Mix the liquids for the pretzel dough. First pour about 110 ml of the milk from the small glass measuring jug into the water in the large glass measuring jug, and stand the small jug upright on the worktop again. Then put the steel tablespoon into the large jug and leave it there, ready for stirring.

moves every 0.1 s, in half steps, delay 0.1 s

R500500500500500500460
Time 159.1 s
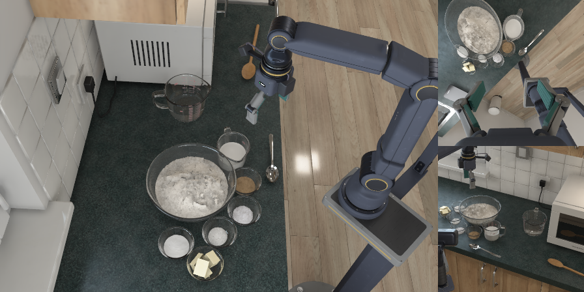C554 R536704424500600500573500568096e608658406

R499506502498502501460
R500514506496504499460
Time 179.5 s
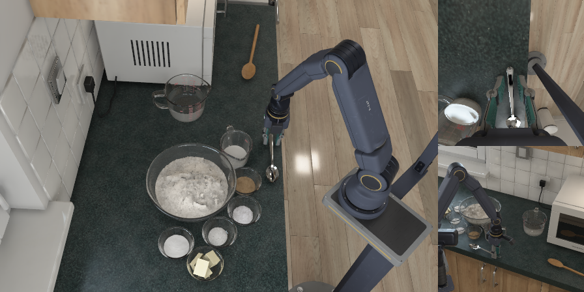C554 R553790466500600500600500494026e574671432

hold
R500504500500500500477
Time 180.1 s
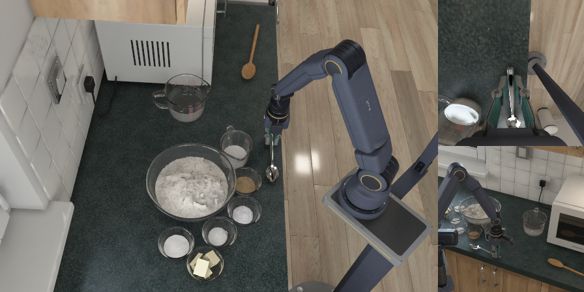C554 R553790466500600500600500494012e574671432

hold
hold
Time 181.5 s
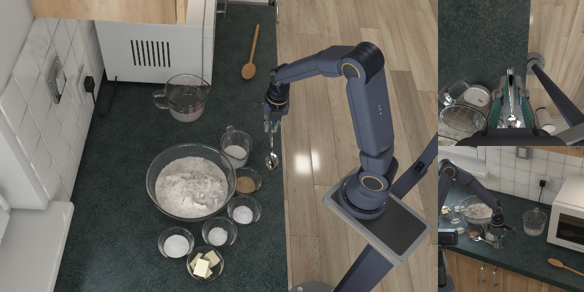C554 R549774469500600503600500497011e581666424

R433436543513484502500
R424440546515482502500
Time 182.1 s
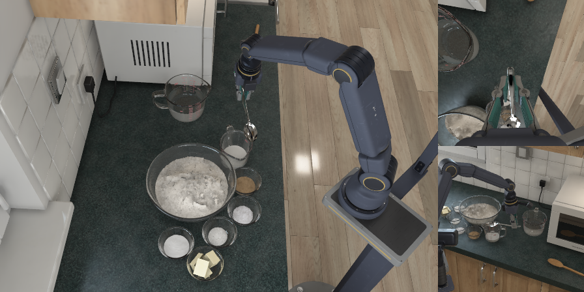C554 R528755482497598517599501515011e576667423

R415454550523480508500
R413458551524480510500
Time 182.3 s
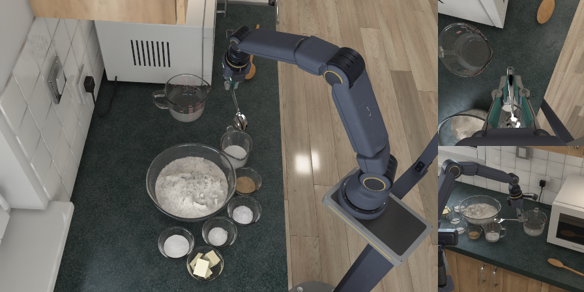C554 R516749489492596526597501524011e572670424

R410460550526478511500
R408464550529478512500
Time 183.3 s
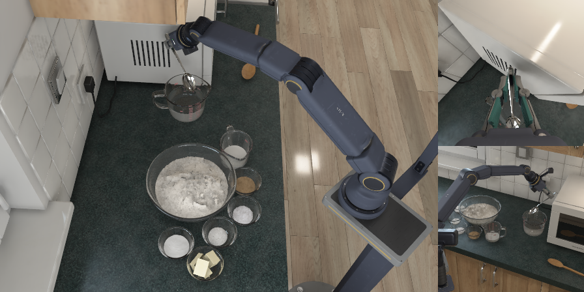C554 R473734512458571557581500559011e555686433

R497500503
hold
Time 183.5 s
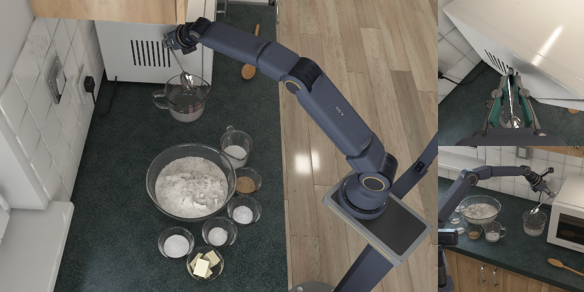C554 R472734513457569558580500560011e554686434

hold
R502510499
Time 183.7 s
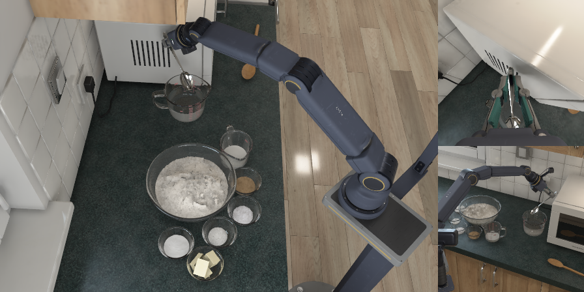C554 R472734513457569558580500560011e554686434

R501524498
R503544495
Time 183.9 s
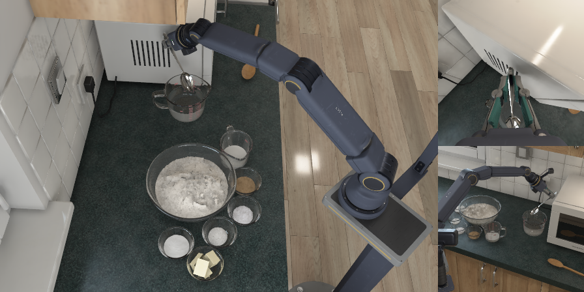C554 R472735513457569558580500560011e554686434

R505558494
R505564494
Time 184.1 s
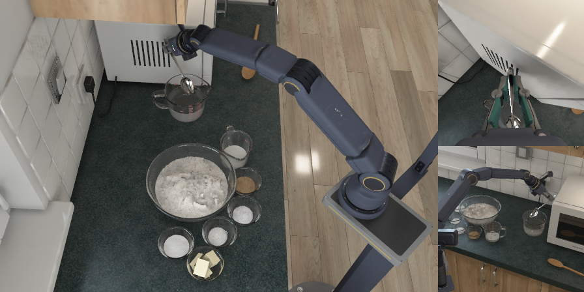C554 R472741512457569558580500560011e554687433

R504566493
R505564494
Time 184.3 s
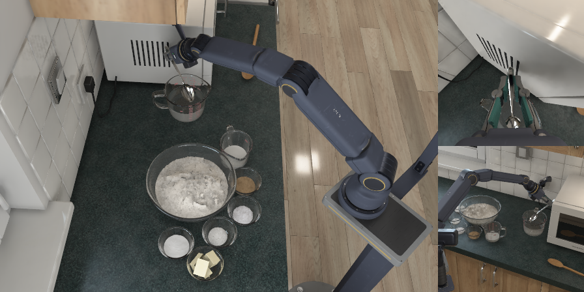C554 R473748512457569558580500560011e552688433

R505558494
R505544494
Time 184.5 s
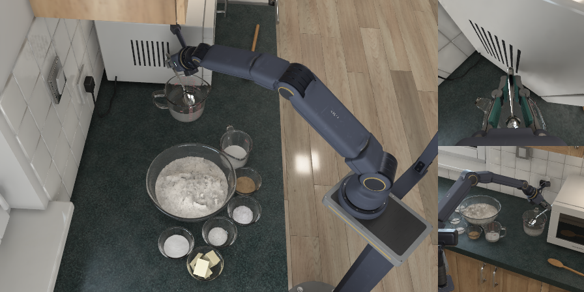C554 R473755511457569558580500560011e551689432

R503532497
R502522499
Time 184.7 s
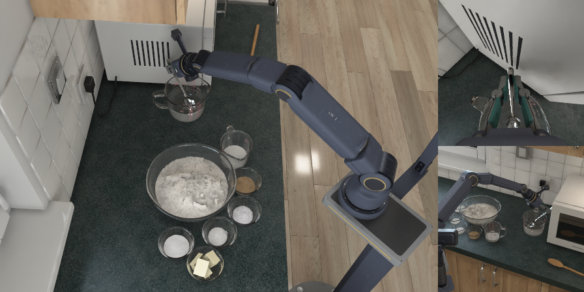C554 R474759511457569558580500560011e550691432

R500518500500500500521
hold
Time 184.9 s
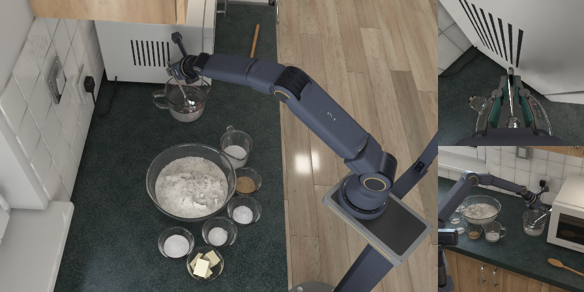C554 R474762511457569558580500560011e549692432

hold
R500502500
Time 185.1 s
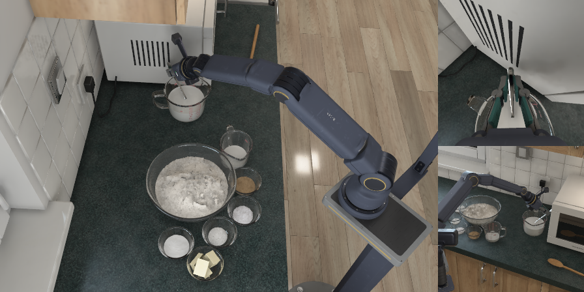C554 R474762510457569558580500560011e548692432

hold
hold
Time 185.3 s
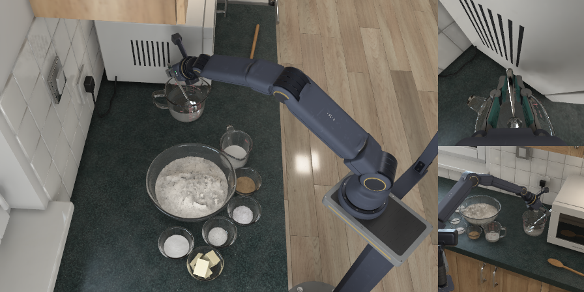C554 R474763510457569558580500560020e548692432

hold
hold
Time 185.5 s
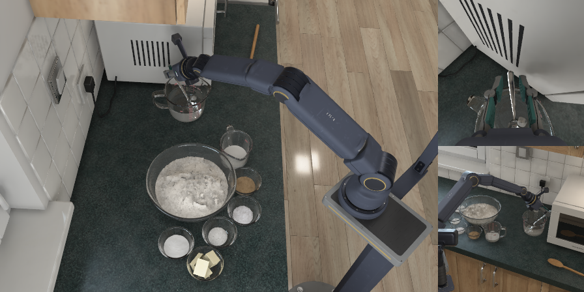C554 R474763510457569558580500560033e548692432

hold
hold
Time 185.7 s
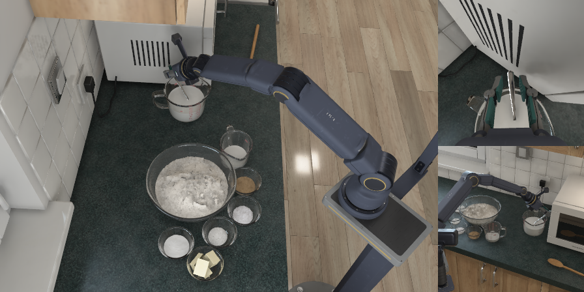C554 R474763510457569558580500560033e548692432

hold
hold
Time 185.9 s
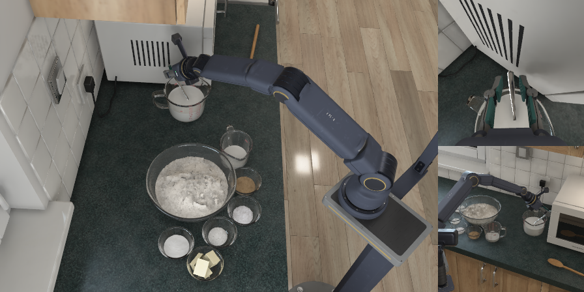C554 R474763510457569558580500560033e548692432

R504492493
R510484485
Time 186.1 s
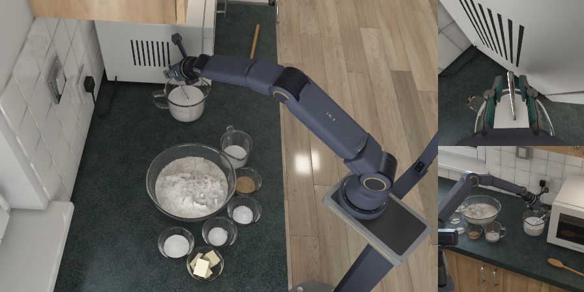C554 R474763510457569558580500560033e548692432

R518472476
R524464470500500500540
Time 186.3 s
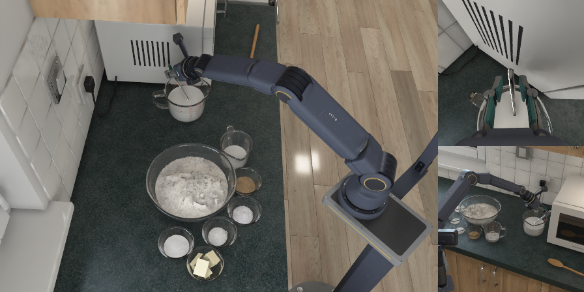C554 R475761509457569558580500560033e549690430

R533460465500500500540
R539460461500500500540
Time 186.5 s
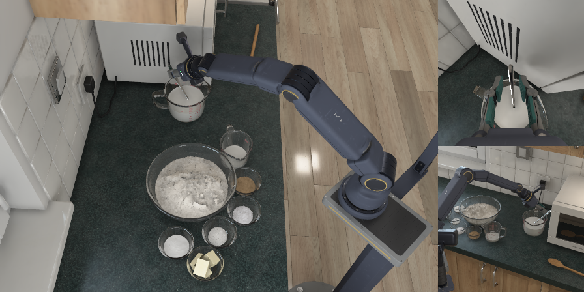C554 R477757506457569558580500560033e552686427

R548460459499500498540
R556460456499500498540
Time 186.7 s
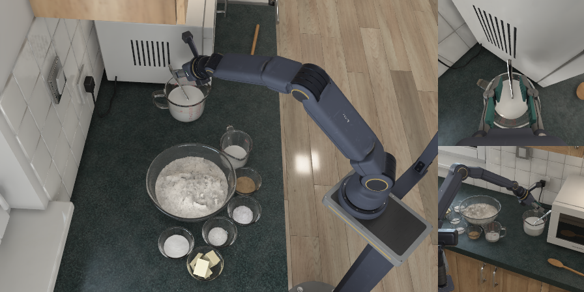C554 R483751500456569558580500560037e556681423

R562460455500502500540
R565462453500502500540
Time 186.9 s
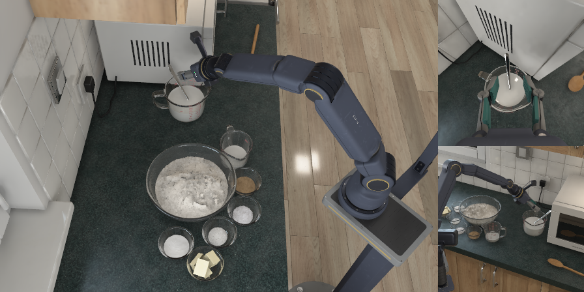C554 R490747495456569558580500560053e561675418

R562466457499500498539
R556470463
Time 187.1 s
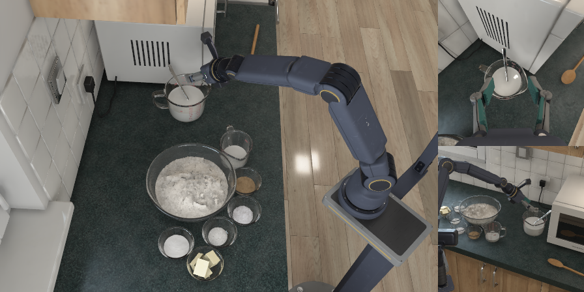C554 R497743490456569558580500560071e568670413

R542478473
R526486482
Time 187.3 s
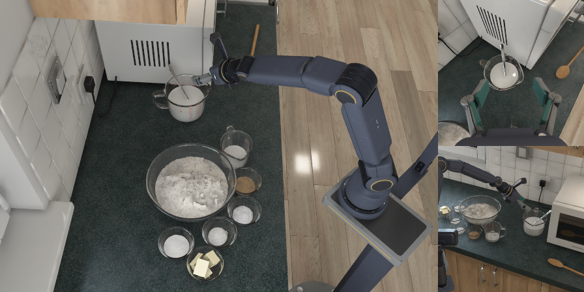C554 R502740486456569558580500560088e574666409

hold
hold
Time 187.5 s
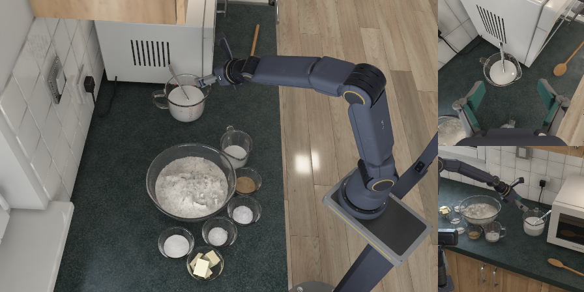C554 R504738484457569558580500560096e578665407

R500500500
hold
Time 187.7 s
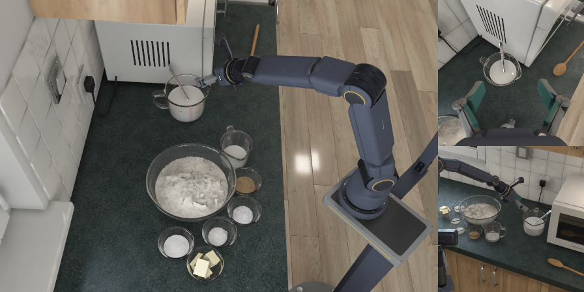C554 R504738485457569558580500560096e578664407

hold
hold
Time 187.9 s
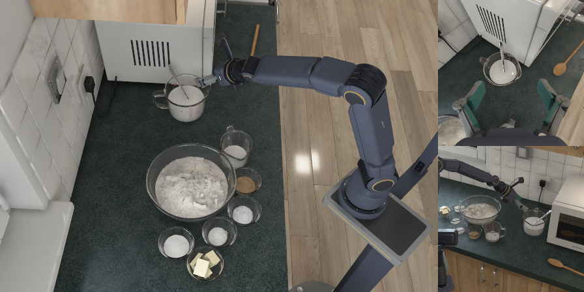C554 R505738484457569558580500560096e578664407

hold
hold
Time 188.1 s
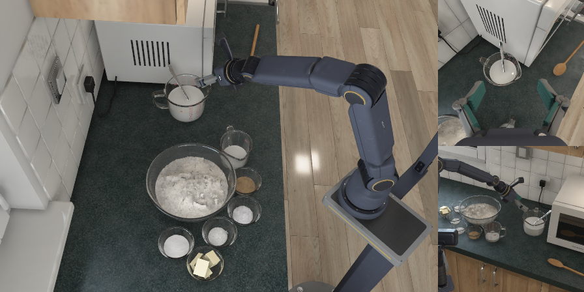C554 R505738484457569558580500560096e578664407

hold
hold
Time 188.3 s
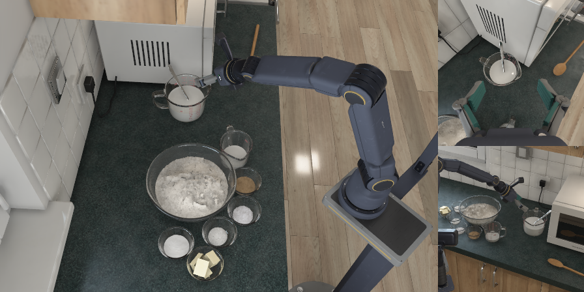C554 R504738484457569558580500560096e578664407

hold
hold
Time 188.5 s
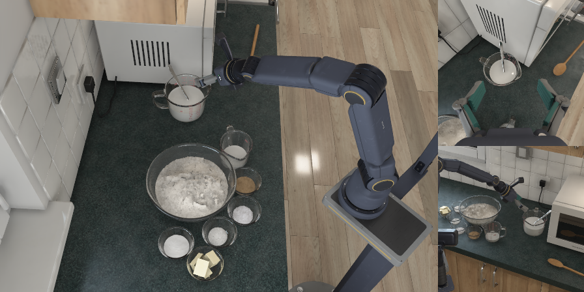C554 R504738484457569558580500560096e578664407

hold
hold
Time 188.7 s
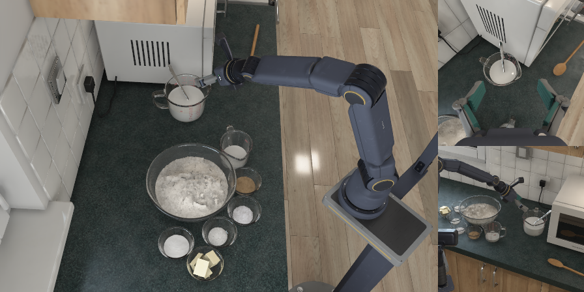C554 R504738484457569558580500560096e578664407

hold
hold
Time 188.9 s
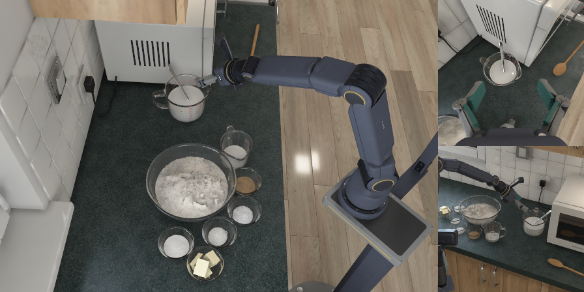C554 R504738484457569558580500560096e578664407

done
